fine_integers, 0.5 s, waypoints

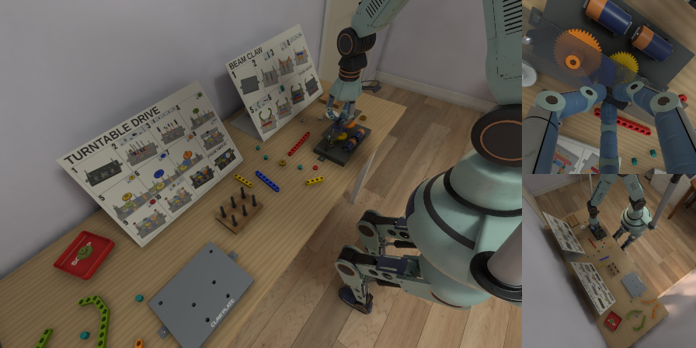R 344 -116 824, -2 0 -100, 2 100 0, 9, tips 0 -12 146, 11 7 146, -12 6 146. Base. Camera 108 572 1355, 44 -48 -76, -79 -62 -6
34429,-11608,82426,-373,-31235,33,910,0,-1175,14564,1070,678,14632,-1157,642,14610,0,0,0

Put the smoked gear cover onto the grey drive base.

34256,-11390,81950,-382,-31247,47,0,0,-174,14062,-708,-97,13538,630,-82,13608,-1,9,0
